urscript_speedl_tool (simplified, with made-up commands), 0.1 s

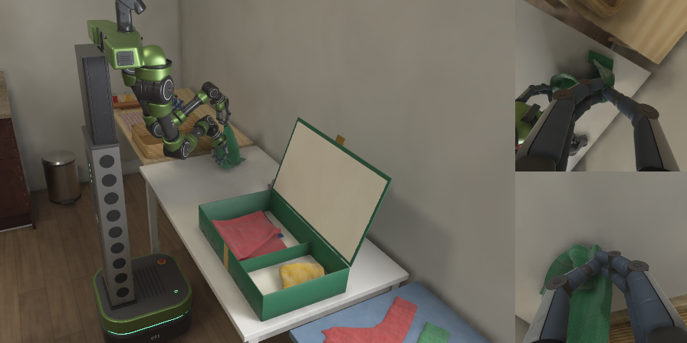R -160 1131 2231, 1 100 1, -99 2 -16, 0, tips 0 -6 144, 12 0 145, -12 -1 146. L -144 976 2409, 13 99 7, 63 -14 76, 0, tips 0 10 144, 12 -3 147, -12 -3 146. Base. Camera 1185, 2 47 88, 100 -5 0

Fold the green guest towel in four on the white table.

right: speedl(in_tool([0.056, -0.015, -0.042, 0.04, 0.03, -0.10]), a=5)
right: rq_move(255)
right: set_thumb([0.000, 0.000, 0.000])
right: set_index([0.000, 0.000, 0.000])
right: set_middle([0.000, 0.000, 0.000])
left: speedl(in_tool([-0.007, -0.009, -0.021, 0.00, 0.00, 0.00]), a=5)
left: rq_move(255)
left: set_thumb([0.000, 0.000, 0.000])
left: set_index([0.000, 0.000, 0.000])
left: set_middle([0.000, 0.000, 0.000])
set_base([0.000, 0.000, 0.00])
